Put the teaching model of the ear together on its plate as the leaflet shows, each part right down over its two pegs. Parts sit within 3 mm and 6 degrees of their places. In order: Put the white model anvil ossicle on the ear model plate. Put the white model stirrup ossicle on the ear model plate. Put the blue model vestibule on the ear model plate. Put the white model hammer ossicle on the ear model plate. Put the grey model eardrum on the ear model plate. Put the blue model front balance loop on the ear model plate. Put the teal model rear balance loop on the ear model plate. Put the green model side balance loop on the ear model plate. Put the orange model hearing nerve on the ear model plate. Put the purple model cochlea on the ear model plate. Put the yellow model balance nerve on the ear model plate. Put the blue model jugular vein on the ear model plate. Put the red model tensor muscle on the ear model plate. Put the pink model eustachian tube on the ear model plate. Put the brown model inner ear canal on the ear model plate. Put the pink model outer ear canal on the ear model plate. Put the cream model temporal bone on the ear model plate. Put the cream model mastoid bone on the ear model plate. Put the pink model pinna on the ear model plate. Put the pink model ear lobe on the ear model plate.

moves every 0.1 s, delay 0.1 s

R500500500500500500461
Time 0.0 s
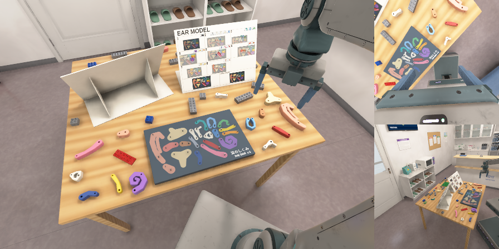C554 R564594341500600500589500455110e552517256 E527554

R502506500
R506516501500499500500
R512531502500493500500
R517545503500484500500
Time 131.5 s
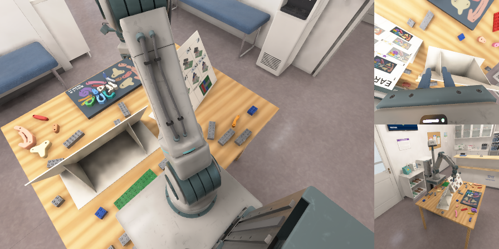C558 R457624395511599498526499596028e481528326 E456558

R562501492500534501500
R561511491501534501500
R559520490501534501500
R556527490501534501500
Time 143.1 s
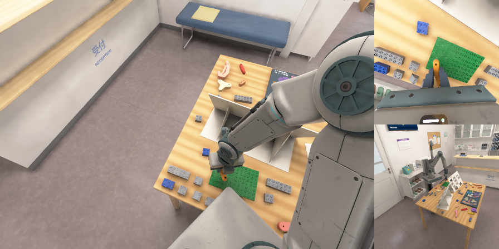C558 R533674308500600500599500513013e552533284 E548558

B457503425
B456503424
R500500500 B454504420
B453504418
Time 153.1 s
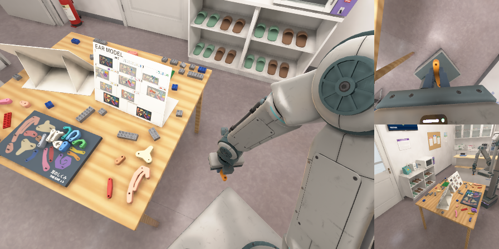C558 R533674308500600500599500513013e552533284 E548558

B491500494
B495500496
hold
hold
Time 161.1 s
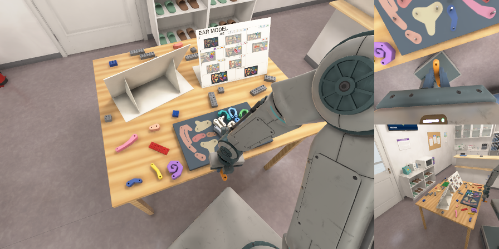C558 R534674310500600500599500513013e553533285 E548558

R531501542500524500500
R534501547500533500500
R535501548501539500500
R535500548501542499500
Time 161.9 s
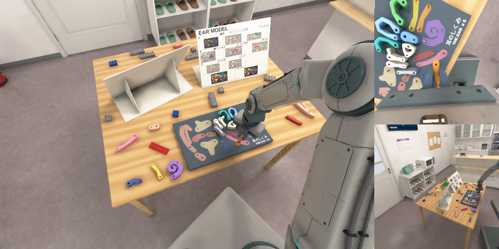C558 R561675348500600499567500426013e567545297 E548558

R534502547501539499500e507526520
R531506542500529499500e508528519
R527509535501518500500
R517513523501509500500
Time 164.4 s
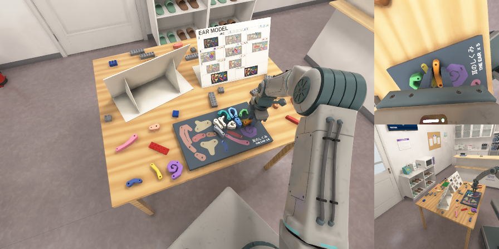C558 R579690375500600500510500400022e571569312 E548558

R500497499
R500488500
R498479499500499500500
R489473494500497500500
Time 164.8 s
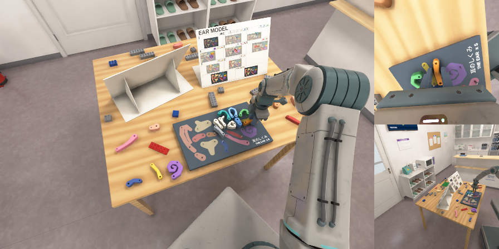C558 R579686375500600500510500400022e571568312 E548558

R479473487500492500540
R466481478500480500540
R456492471500468500540
R455498471499461500532
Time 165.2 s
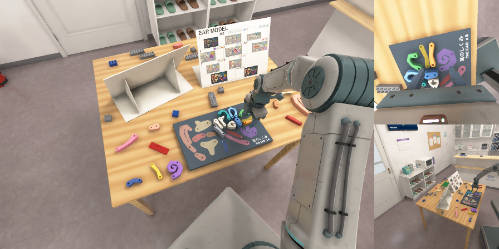C558 R568677367500600501531501405075e567557306 E548558

R459500474499458500500
R462500475499457500500
R463500475500457501500
R463500476500457501500
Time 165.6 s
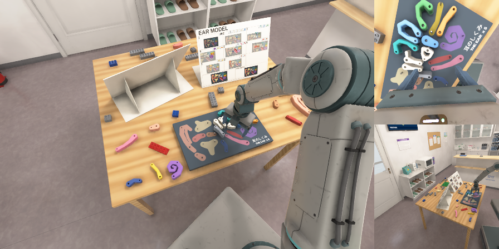C558 R550677355500600500581500442094e562550302 E548558

R463500476499458500500
R462500476499458500500e494495497
R462500476500457500500e495496497
R463499476500457500500
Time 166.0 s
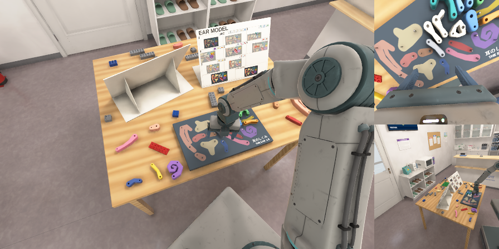C558 R534677345500600500600500503094e560547300 E548558

R462500475499458500500
R463500475499458501500
R464500475500457501500
R463500476500457500500
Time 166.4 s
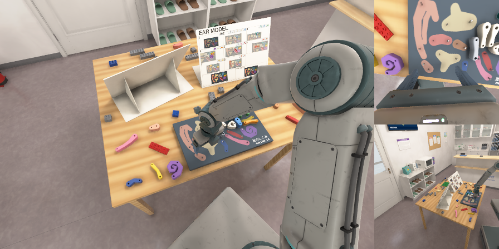C558 R518677334500600500578500563094e556546299 E548558

R461500476500458500500
R459500474499458500500
R458501472500460500500
R459506473500470500500
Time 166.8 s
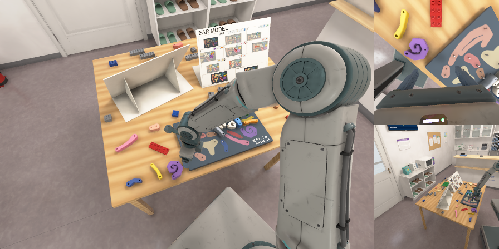C558 R501677322500600500524500597094e549547300 E548558

R464512476500481500500
R477515485500491501500
R489516492
R497510497500500500500
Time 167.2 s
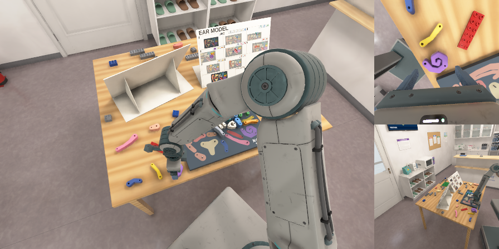C558 R488682314500600500499500600094e538551302 E548558

hold
hold
R501500501
R500501500
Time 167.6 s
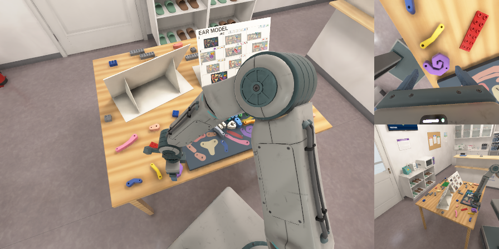C558 R488684313500600500499500600094e536552302 E548558

R500506499
R499511498
R499516499
R499517499
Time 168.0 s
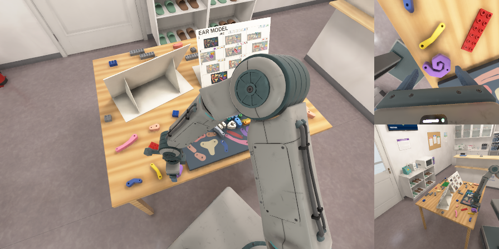C558 R487687313500600500499500600094e534554303 E548558

R500514499
R500509500500500500474
hold
hold
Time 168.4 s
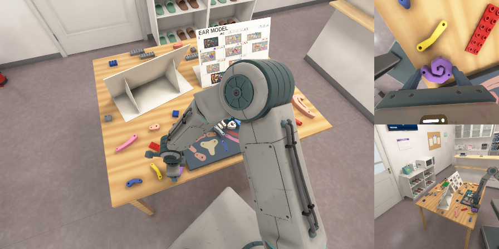C558 R487692313500600500499500600079e531557305 E548558

R500501499
R500499500
R500489500
R501475500e518486495
R505464502500502500500e526479490
R512461507500506501500e529476486
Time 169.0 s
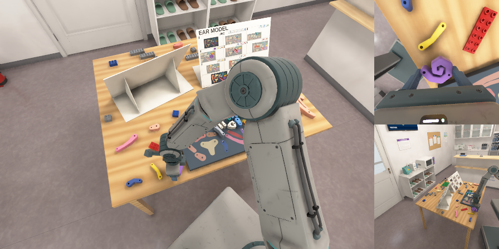C558 R487687313500600500499500600079e534555304 E548558

R529470516499514500500
R546481524499523500500
R556492529500531500500
R557497531500536500500
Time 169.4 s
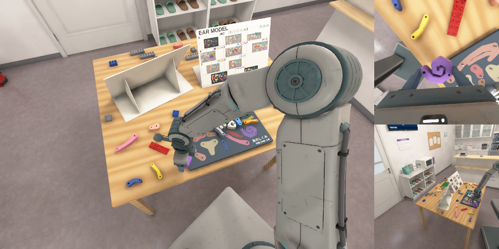C558 R499675319500600500520500598079e548546299 E548558

R557500531500537500500
R558500531501537500500
R558500530501538499500
R557500531500538499500
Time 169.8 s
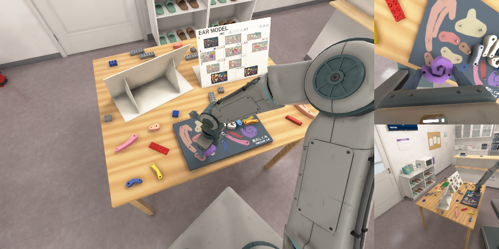C558 R524674333499600500568501573079e561544297 E548558

R557500531500537500500
R558500531500537500500
R558500530500535499500
R556501530500532499500
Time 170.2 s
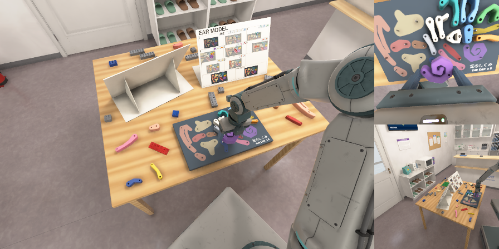C558 R549674347499600500597501524079e571547297 E548558

R550504527500523500500e523516506
R542508522501513500500e522518507
R528512514501506499500
R513514507
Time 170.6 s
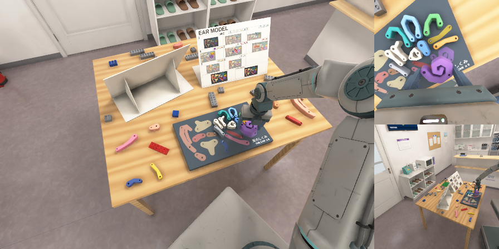C558 R570676359499600500599501489079e581553300 E548558

R504509503
hold
hold
hold
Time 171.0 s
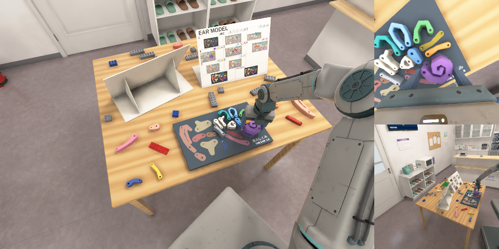C558 R574680361500600500599500487079e582557302 E548558

R499502501499500500500
R499505501
R500508501
R500510500
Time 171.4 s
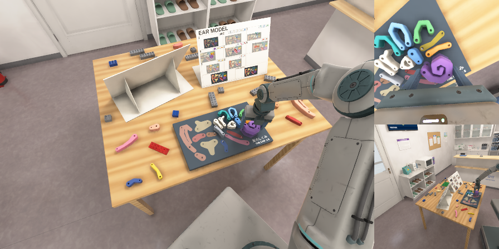C558 R574681362500600499599500487079e582558303 E548558

R500510500
R500510500
R501509500
R500508500
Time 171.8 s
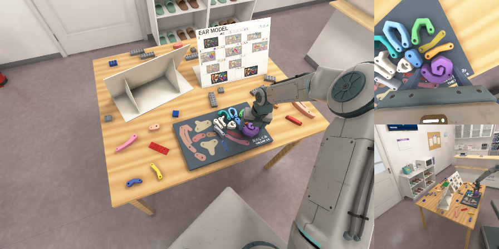C558 R574686362500600499599500487079e582561305 E548558

hold
hold
hold
R500501499499500500510
R500501499499500500509
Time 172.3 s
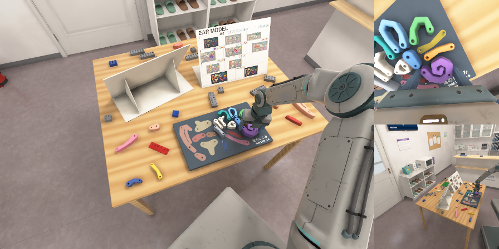C558 R574687362500600499599500487079e582562305 E548558

hold
hold
R500494500
R500484501501500500500
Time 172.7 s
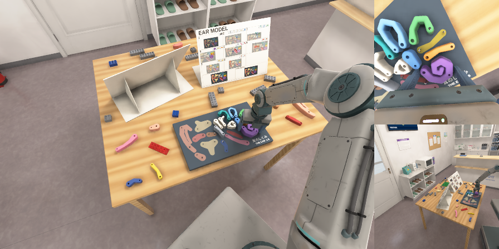C558 R574688362500600499599500487088e582562306 E548558

R494476498
R483476493500499500500
R467482489500497500500
R453490484500495500500
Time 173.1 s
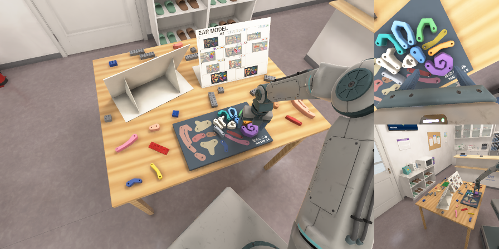C558 R570679360500600499599500488088e580556302 E548558

R445496480500492500460
R443499479500489500460
R443500480500487500460
R443500480500486500500
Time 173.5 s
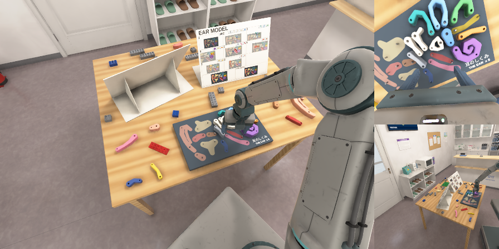C558 R548677352500600500600500499088e568550301 E548558

R443500479500486501500e473496500
R444500479500487501469e474498500
R444500480500487500500
R443500480500486500500
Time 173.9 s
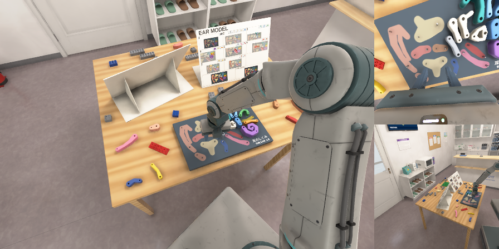C558 R524677343500600500598500520032e555548300 E548558

R443499480500486500500
R444499480500487500500
R443500479500487501500
R443501479499486501500
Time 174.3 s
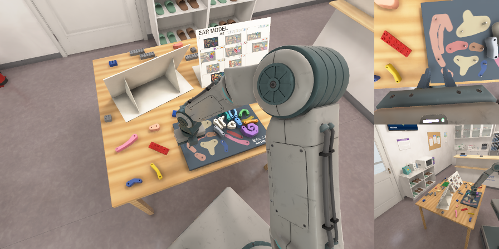C558 R499677334500600500592499539031e540548300 E548558

R444500480500487500500
R444500480500489500500
R449505481500492500500
R459514485500495500500
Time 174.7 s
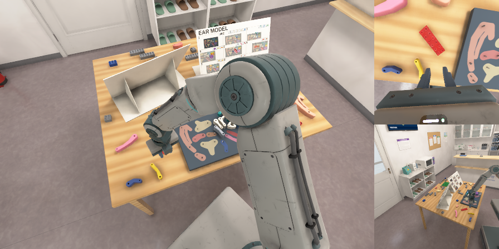C558 R475677324500600500583500556031e526551298 E548558

R473518490
R487518495500499501500
R496513498
R499506500
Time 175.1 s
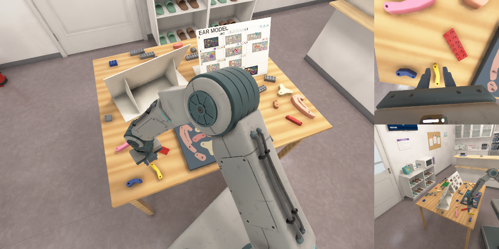C558 R462684319500600500580500560031e515558299 E548558

hold
hold
R501500500
hold
R500501500
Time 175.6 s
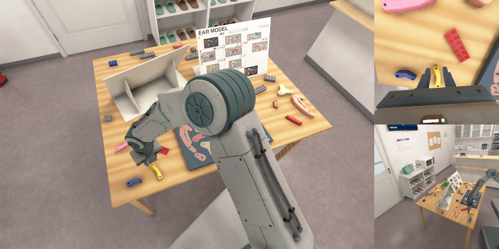C558 R461685319500600500580501560031e514559299 E548558

R500505499
R499511498
R499516498
R500518499
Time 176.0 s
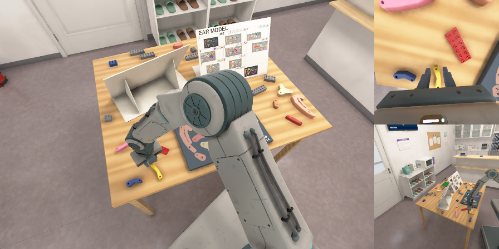C558 R461688319500600500580500560031e513560300 E548558

R500514500e496510505
R500509500500501500477e498507504
R500505500e498504501
Re499501500
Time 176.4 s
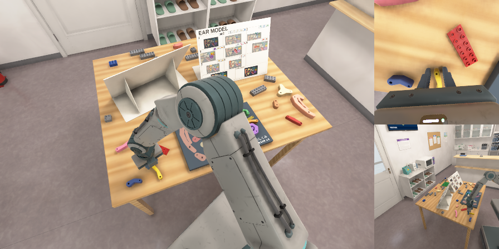C558 R461694319500600500580500560017e511565302 E548558

hold
R501499499
R501489499
R501476500
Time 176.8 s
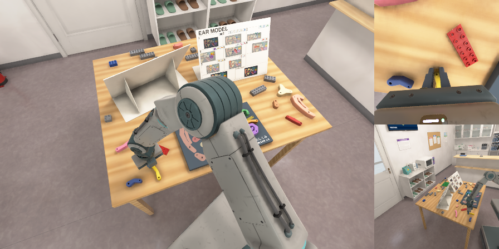C558 R461694319500600500580500560015e511565301 E548558

R504465502
R511461505500503500500
R528469514500508500500
R545480523500513500500
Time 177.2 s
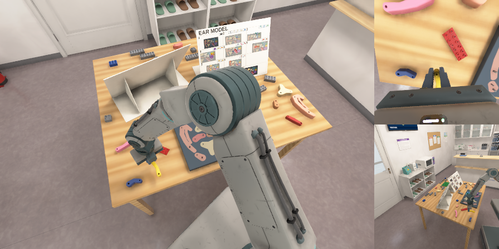C558 R464681320500600500581500558015e517555298 E548558

R555491528500520499500
R556497528500525500500
R556500528500527500500
R557500529500528500500e531498506
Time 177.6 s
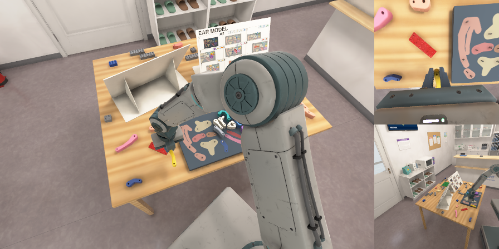C558 R485676331500600500594500533015e531549298 E548558

R557501529500528499500
R557500528500529499500
R557500528500529500500
R557500529500528500500
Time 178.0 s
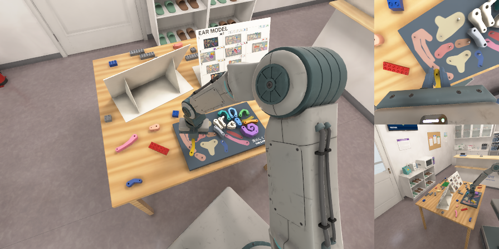C558 R509676344500600500600500491015e543548301 E548558

R557500529500528500500
R556500528501528499500
R556500528501528499500
R556500529500529500500
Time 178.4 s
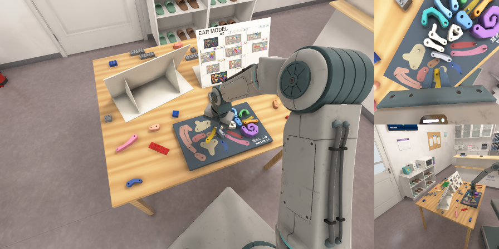C558 R534676357500600500587500450015e554551303 E548558

R557500529500529500500
R557500528500527500500
R556500528501524500500e525519508
R555501528501520500500e526522509
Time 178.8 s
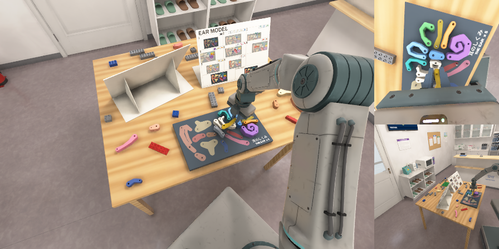C558 R558676370500600499558500419015e564557307 E548558

R550504525500513499500
R541508521500507499500
R525513513
R513514506501501500500
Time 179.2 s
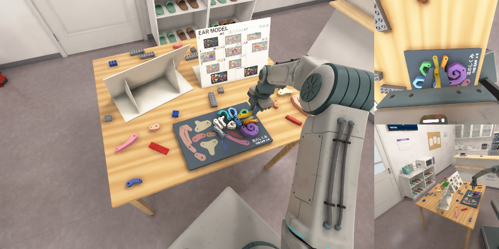C558 R579677381500600499539499408015e573567311 E548558

R504509502
hold
R500500500
hold
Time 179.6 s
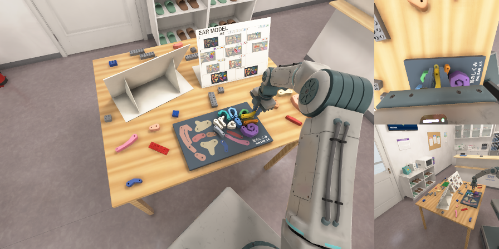C558 R583682383500600500538500408015e575571312 E548558

R500500500500499500500
R501501501500495500500
R501502502500492500500
R501507501500494500500
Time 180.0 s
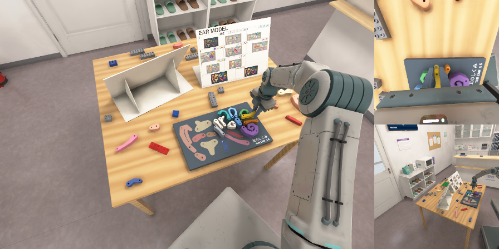C558 R583682383500600500543500410015e575571312 E548558

R500512500
R500512500
R500510500
R500509499
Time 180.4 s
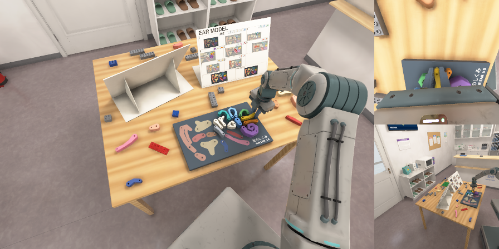C558 R583686383500600500546500411015e576574314 E548558

R500508499
R500504500
R500501500
hold
hold
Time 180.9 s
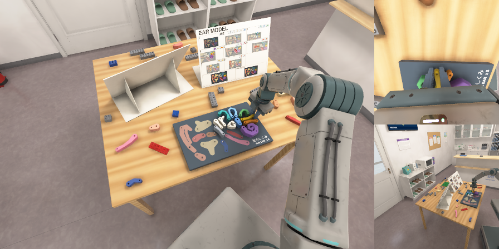C558 R583689383500600500546500411015e576576314 E548558

R500500500500500500510
hold
hold
R500500500
R500494500
